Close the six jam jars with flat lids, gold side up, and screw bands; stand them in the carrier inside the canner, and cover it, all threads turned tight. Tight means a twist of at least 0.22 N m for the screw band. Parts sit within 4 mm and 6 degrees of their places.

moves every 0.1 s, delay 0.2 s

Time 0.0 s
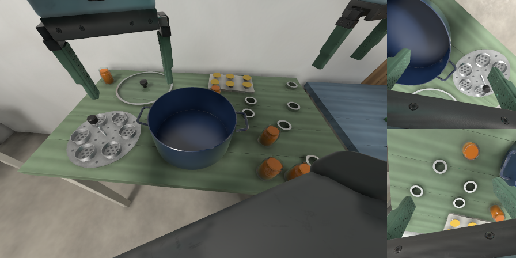C551 R584540331500600500406500466110e633503274 L478539302500600499406500465110e416500260

hold
R500497500 L500497500e499506505
R500489499e500488497 L501489499e500511511
R500480499501500500500e499479496 L500481499e502509513
R500475500e498474496 L500475499e504504511
R500474500e497472496 L500474499e506499509
R500477500e497474497 L500477500e506496507
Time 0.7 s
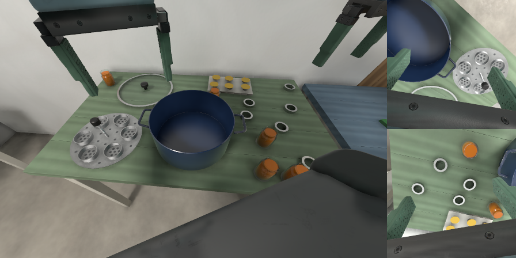C551 R584539332500600501406500466110e632502274 L478537303500600500406500465110e416510266

R500483501e499477499 L500483501e505496505
R500492501499500500500e500483500 Le503500504
R500499501 L500500501
hold
hold
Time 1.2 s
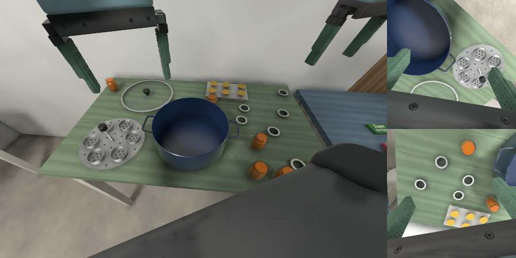C551 R582542335500600500406500466110e630501276 L476540306500600499406500465110e417519272

hold
hold
hold
R500501502501499501500
R500501505502499501500
R500502509504498502500 L500500500
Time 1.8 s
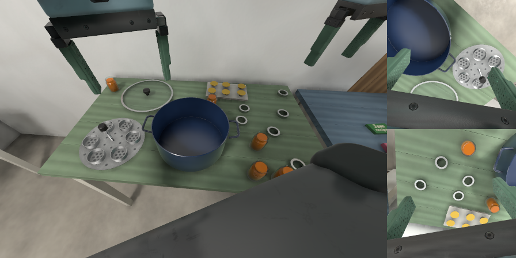C551 R582541335500600501406500465110e630501276 L476540306500600499406500465110e417518272

R500503512506497503500e504504498
R501504516508495504500e505505497
R501503519510494504500e506507497
R501503522512494504500e507509498
R502503526514493505500e507510497
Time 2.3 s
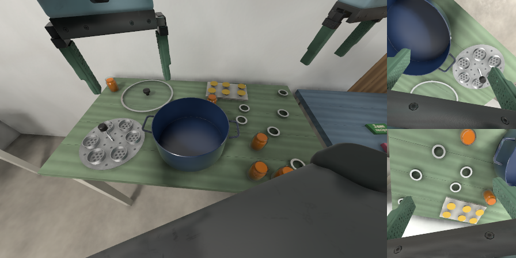C551 R583543342494599511409499459110e632504276 L476540306500600500406500465110e417519272

R502502529515491505500e508512497
R502502531517490504500e508513498
R502499533520490503500e509514498
R502498534521489502500e509517498
R502495535523488501500e509518498
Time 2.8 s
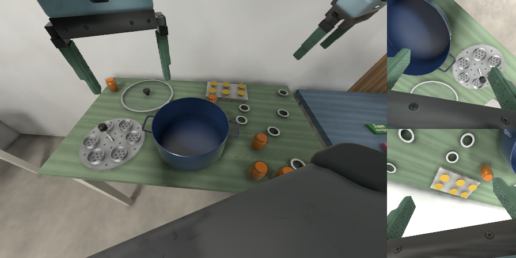C551 R584544357483592536416505446110e636510275 L476540306500600500406500465110e417518272

R502493535525487500500e509519498
R500489534527486499500e508520499
R499488533528486498500e508522499
R498485531529487496500e507523501
R497481528531487494500e506523502
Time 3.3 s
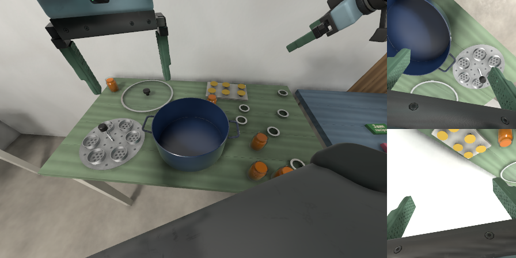C551 R584541376469568567431533435110e641520274 L476540306500600499406500465110e417519272

R494480524533487493500e505524502
R491479519534487492500e504525503
R488477514534488491500e503525504
R486475509535489490500e501524506
R486477504536490489500e500523506
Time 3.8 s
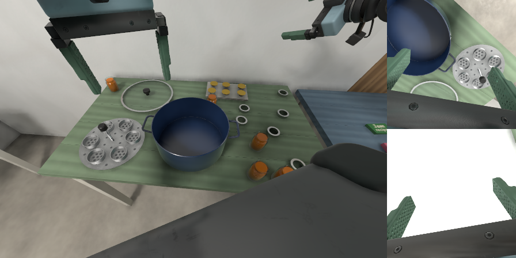C551 R581530389456525586453575454110e643533276 L476540306500600500406500465110e417518272

R489478500537492487500e500521506
R492480498537495486500
R493486495536496485500
R490493490535495483500
R485497485534494482500e497512507
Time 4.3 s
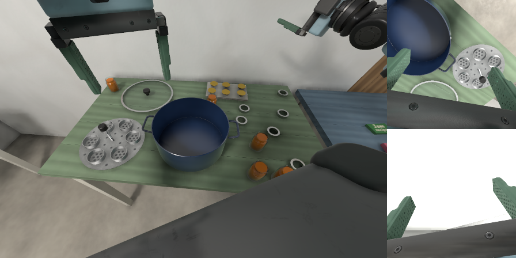C551 R575519389443480580479597509110e642543279 L476540306500600500406500465110e417519272

R480503480533492483500e497510508
R477508476532491483500e496509508
R475515473530490483500e496509508
R475519471529489484500e495507509
R476523469527487484500e495507508
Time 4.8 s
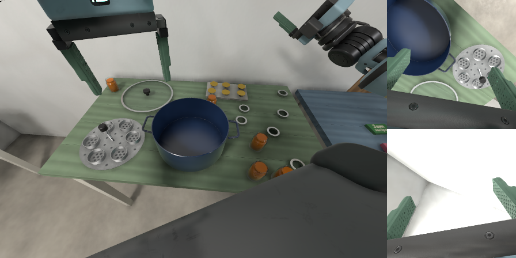C551 R565520379424460551503576565110e641549283 L476540306500600499406500465110e417519272

R478527469525487485500e495506508
R480531469523486486500e495505508
R483531469522485487500e495504508
R486531470519485488500e495505507
R490530473517486489500e495504507
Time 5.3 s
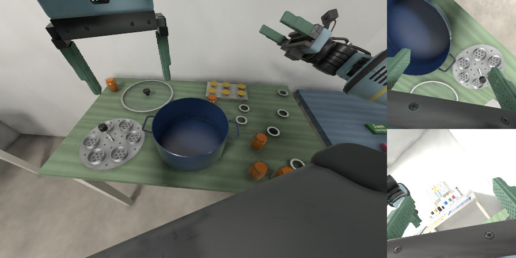C551 R553535363406469512500536593110e638552287 L476540306500600499406500465110e417519272

R494529475515487490500e496501506
R496528477513487492500e496500506
R498525480511488493500e496500506
R499521483509489493500
R500518486508491494500
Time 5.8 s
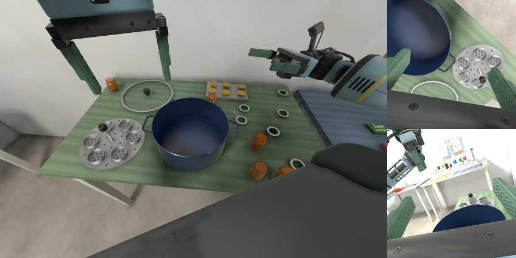C551 R549551349403487481479509597110e635553290 L476540307500600500406500465110e417519272

R501515489506493496500
R502511492504494497500
R501507495503496497500
R500503497
hold
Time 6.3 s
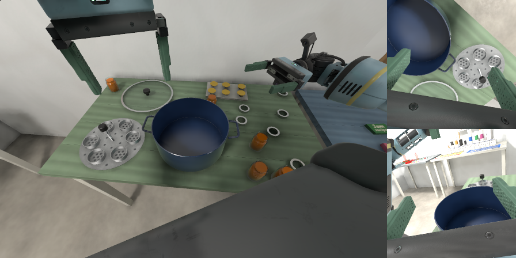C551 R549559343406499466466500594110e634554292 L476540307500600499406500465110e417519272

hold
hold
L491508505500495500500e491498495
L480517510500490500500e482494489
Re500497501 L468526514500485500500e474489482
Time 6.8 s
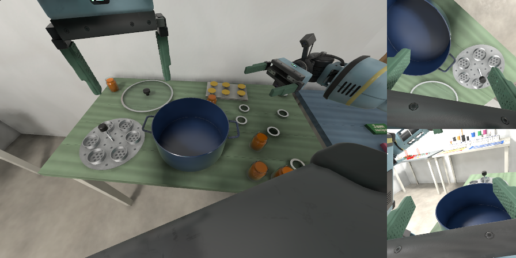C551 R549560342406500465465500594110e634554292 L476540307500600500406500465110e415518271

L460532518500481500460e473487479
L456536520500479500460e474499483
L455537521500478500460
L455537521500478500463
L455537521501479500500
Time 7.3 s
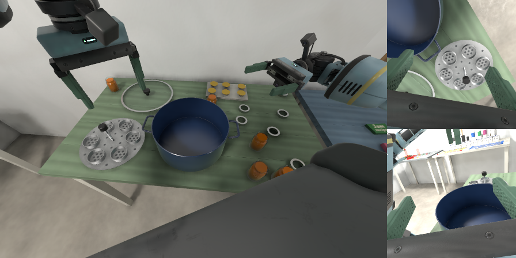C551 R549559342406500466466500594110e634553292 L457556315500600499423499436087e402517263

L456538520501479501500
L457538520500478501500
L457539520500478500500
L459539519501479500500
L464537516501481501500
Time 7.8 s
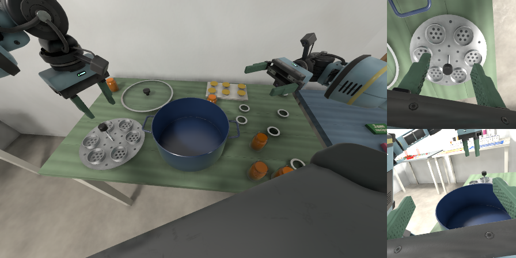C551 R549559342406500466466500594110e635553292 L433577327500600499455499411058e394529260

L471532513501484501500
L483525508500489500500
L492518504500493500500
L498509502
hold
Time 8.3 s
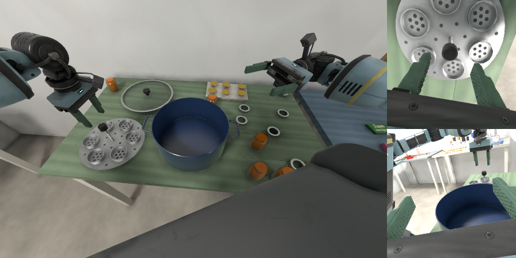C551 R549559342406500465465500594110e635553292 L418594333501600499483499401058e393537261

L500500500
hold
L500502500500499500500
L502510500e500501499
L502519499
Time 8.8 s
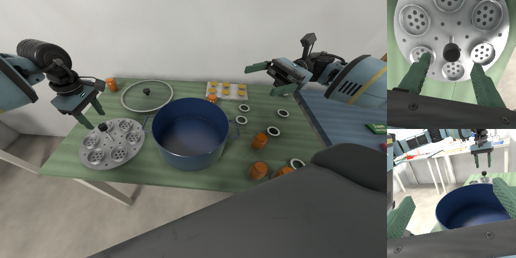C551 R549559342406500465465500594110e634553292 L418596334500600499485500401058e393538261

L501522499
L500521500
L500515500
L501511500
L500505500
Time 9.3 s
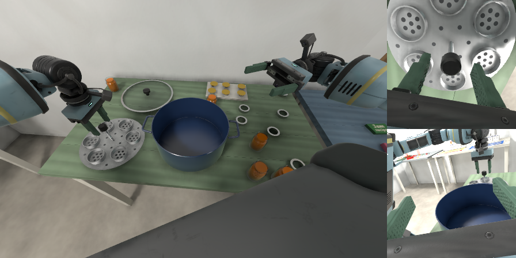C551 R549559342406500465465500594110e634553292 L418606333500600499485499401058e393542261

hold
hold
L500500500500500500460
L500500500500500500460
L500500500500500500460
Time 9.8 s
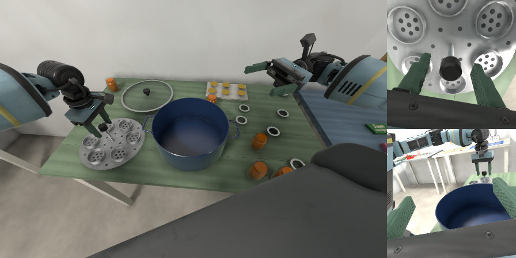C551 R549559342406500465465500594110e634553292 L418607333500600499485499401057e393543261

L500500500500500500473
hold
hold
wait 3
Le499509499
Le498516498
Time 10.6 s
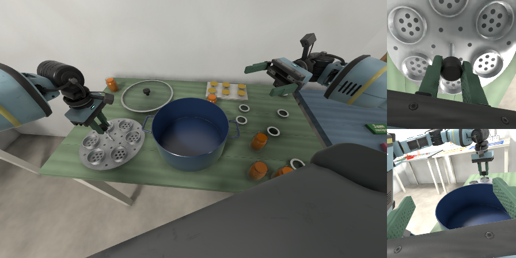C551 R549559342406500465465500594110e634553292 L418607333500600499485499401027e393543261

Le499517499
L501500500e500516499
L501496500e500510499
L501485500500501500500e500496500
L500470500e500484501
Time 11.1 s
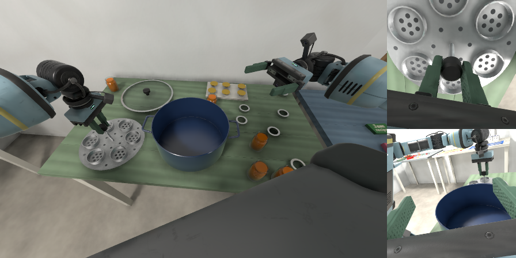C551 R549559342406500465465500594110e635553292 L418607333500600499485500401027e393550261

L500452501501502500500
L501443500
L501438500500502500500
L505440500500502500500
L516444500500502500500
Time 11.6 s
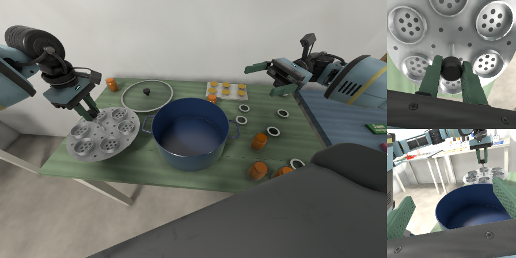C551 R549559342406500465465500594110e635553292 L418583333500600500482500402027e394538262

L530454501500503500500
L545471501
L556487501500502500500
L560498501501503500500
L561503500
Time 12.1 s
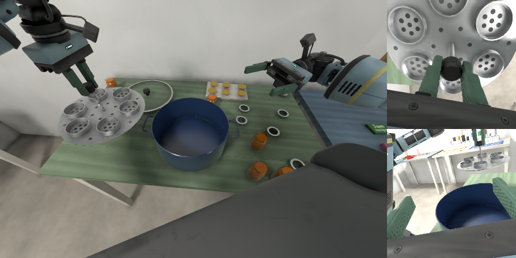C551 R549559342406500465465500594110e634553292 L437563334500600499478499402027e404528268

L561504500500502499500
L561503500500503499500
L561503501500503500500
L561504501
L560504500500502500500
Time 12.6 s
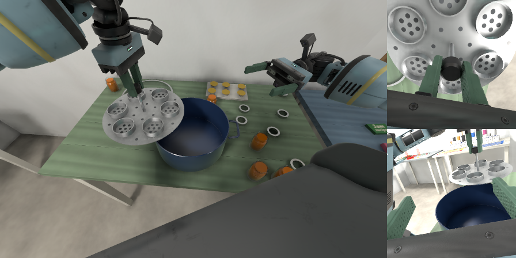C551 R549559342406500465465500594110e634553292 L470565334500600500474500404027e422528277

L557506500500503500500
L550508500
L540511500501501500500
L525512500501501500500
R500500500 L511510500500501500500
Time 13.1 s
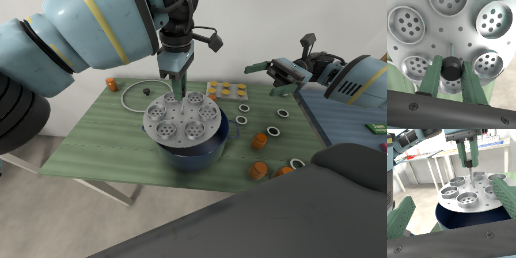C551 R549559342406500465465500594110e634553292 L498569334500600500470500404027e444529281

L503505500
hold
hold
L499511499500501500500
L498525499
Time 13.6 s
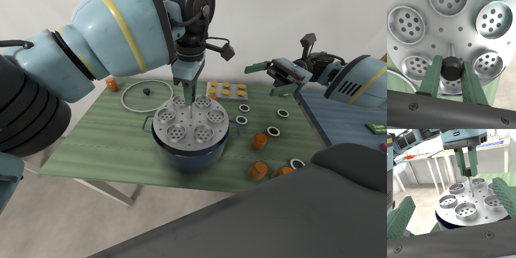C551 R549559342406500465465500594110e634553292 L501572335500600500470500405027e447531282

L498539500500502500500
L499546500
L500546499500502500500
L500540500
L500532500499502500500
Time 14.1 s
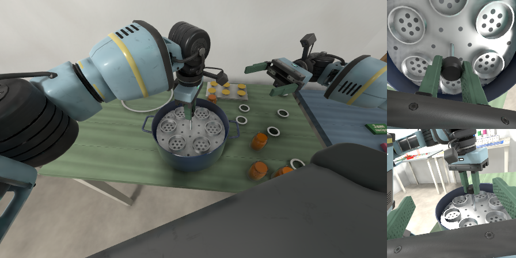C551 R549560342406500465465500594110e634553292 L501593334500600500467500406027e443542282

L500525500
L500518499
L500512499
hold
L500501500
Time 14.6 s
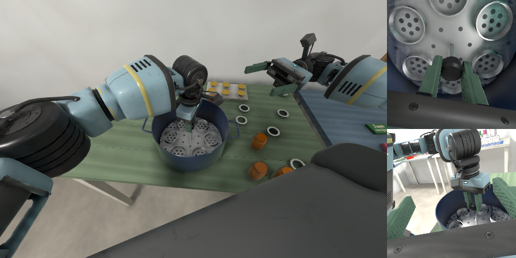C551 R549559342406500465465500594110e634553292 L501606334500600499465499406027e444549282

hold
hold
L500499500
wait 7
L500500500500500500526
hold
hold
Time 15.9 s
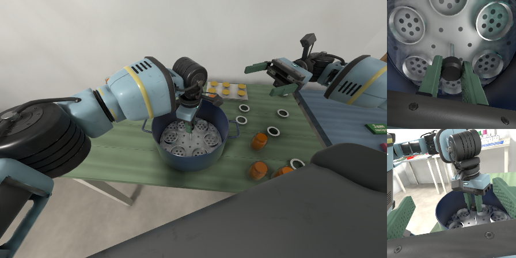C551 R549559342406500465465500594110e634553292 L501606334500600499465499406027e444549283

hold
L500498500500500500509
L500488500500501500500
L498475500500503500500
L493460501500505500500
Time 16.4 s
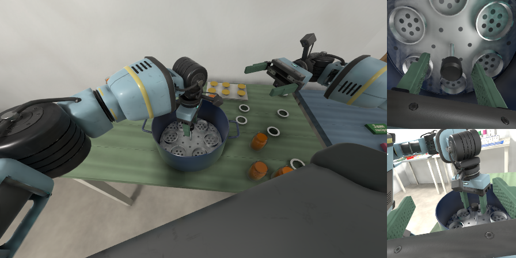C551 R549559342406500465465500594110e634553292 L501605334500600499465499406062e444548283

L484454502500506500500
L468461505500507500500
L454476507500508500500
L446493509500508500500
L445506509500507500500
